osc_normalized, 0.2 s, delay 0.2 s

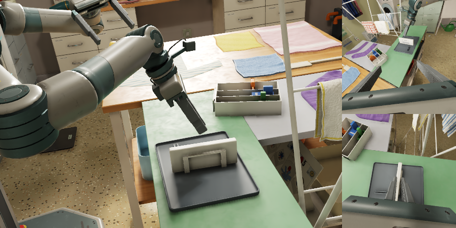R 572 -475 134, 41 -10 -91, -24 -97 0, 15. L 473 -22 289, 35 -70 -62, -92 -37 -10, 128. Camera 281 -1241 627, 24 84 -48, 94 -33 -11

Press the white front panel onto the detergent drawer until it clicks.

[0.000, -0.004, -0.003, 0.000, 0.000, 0.000, 0.77, 0.000, 0.000, 0.000, 0.000, 0.000, 0.000, -1.00]
